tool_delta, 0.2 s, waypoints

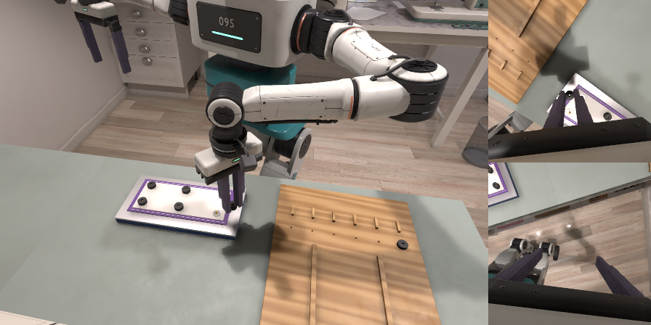R -402 357 842, 0 100 0, -82 0 57, 128. L -28 510 422, 1 100 0, -83 1 -56, 20. Base. Camera 587, 0 67 74, 100 0 0

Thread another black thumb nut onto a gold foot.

R500500500 L479522506499499464480 B500500500
